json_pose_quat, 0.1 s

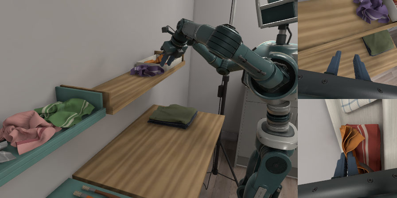R 671 -240 1244, 85 0 -52, -52 1 -85, 4. L 503 155 1279, 51 -30 -81, -51 -86 0, 31. Base. Camera 109 1242 1509, 38 -86 -33, -91 -41 1
{"right": {"position": [0.671, -0.240, 1.244], "rotation": [0.346, -0.615, 0.620, -0.344], "gripper": 0.004}, "left": {"position": [0.503, 0.155, 1.279], "rotation": [0.082, 0.918, -0.249, 0.299], "gripper": 0.031}, "base": [0.000, 0.000, 0.000]}

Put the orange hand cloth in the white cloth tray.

{"right": {"position": [0.665, -0.240, 1.237], "rotation": [0.338, -0.620, 0.624, -0.335], "gripper": 0.000}}
